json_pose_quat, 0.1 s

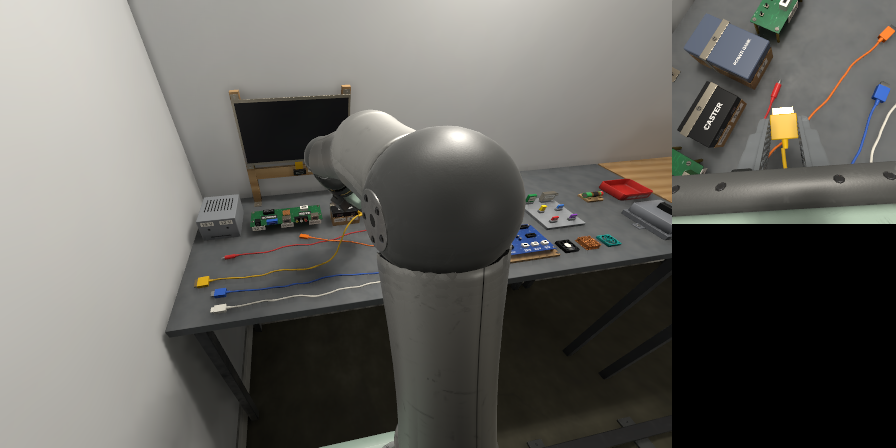R 553 -31 119, 28 -47 -84, -85 -52 1, 27. Base. Head -10 40. Camera 16 135 540, 75 -13 -64, -17 -99 0
{"arm": {"position": [0.553, -0.031, 0.119], "rotation": [0.144, 0.836, -0.468, 0.248], "gripper": 0.027}, "base": [0.000, 0.000, 0.000], "head": [-0.173, 0.699]}

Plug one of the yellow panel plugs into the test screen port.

{"arm": {"position": [0.599, 0.008, 0.130], "rotation": [0.112, 0.887, -0.363, 0.264], "gripper": 0.000}}
